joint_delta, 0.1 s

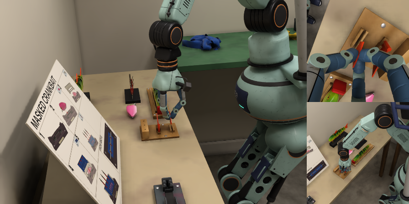R joints -37 30 107 -8 37 42, 366 291 893, 0 0 -100, 100 2 0, 0, tips 0 -7 145, 5 4 145, -5 4 145. Torso joints 274. Base. Camera 478 1419 1398, -5 -93 -38, -100 8 -6

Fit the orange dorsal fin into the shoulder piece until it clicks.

R531457530508510462544t500530477i465479463m533479464 B500500500
